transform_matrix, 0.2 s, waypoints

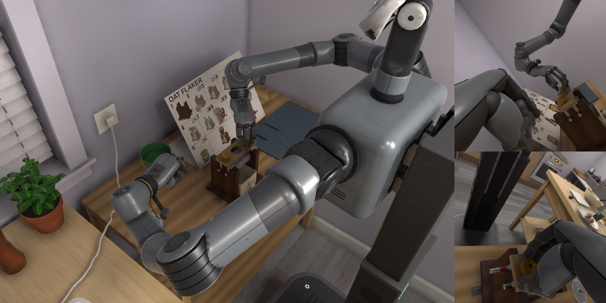R 465 -46 192, 0 0 -100, -81 59 0, 31, tips 16 24 124, 26 71 125, 6 71 125, -13 40 66. L 460 241 245, 16 -65 -74, -18 72 -67, 0, tips 23 -44 80, 24 -48 124, 6 -44 75, -13 -40 67. Base. Camera -179 725 1090, 50 -52 -69, -72 -69 0
right matrix: -0.587 -0.809 0.003 0.465 -0.809 0.587 0.000 -0.046 -0.002 -0.002 -1.000 0.192; gripper: 0.031; thumb: 0.016 0.024 0.124; index: 0.026 0.071 0.125; middle: 0.006 0.071 0.125; ring: -0.013 0.040 0.066
left matrix: -0.970 -0.183 0.160 0.460 -0.243 0.720 -0.650 0.241 0.004 -0.669 -0.743 0.245; gripper: 0.000; thumb: 0.023 -0.044 0.080; index: 0.024 -0.048 0.124; middle: 0.006 -0.044 0.075; ring: -0.013 -0.040 0.067
base: 0.000 0.000 0.000

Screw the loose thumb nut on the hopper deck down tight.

right matrix: -0.170 -0.986 -0.002 0.466 -0.986 0.170 -0.005 -0.046 0.006 0.001 -1.000 0.193; gripper: 0.021; thumb: 0.017 0.028 0.124; index: 0.025 0.065 0.125; middle: 0.006 0.067 0.125; ring: -0.013 0.040 0.067
left matrix: -0.970 -0.183 0.160 0.460 -0.243 0.719 -0.651 0.241 0.004 -0.670 -0.742 0.245; thumb: 0.023 -0.045 0.080; index: 0.024 -0.047 0.124; middle: 0.006 -0.043 0.075; ring: -0.013 -0.040 0.066
